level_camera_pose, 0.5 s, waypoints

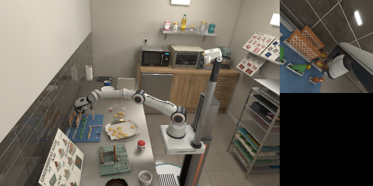R -514 1036 1511, -15 94 30, -99 -14 -6, 5, tips 21 47 176, 22 85 178, 9 62 105, -14 57 94, -30 56 85. Base. Camera 1100, 3 46 89, 100 -6 0
R371759628485594530401486494005t500500500i500500500m500500500r500500500l500500500 B500500500

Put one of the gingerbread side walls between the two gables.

R371759628485594530401486494000t500506500i501492500m499500501r500500501l501500500
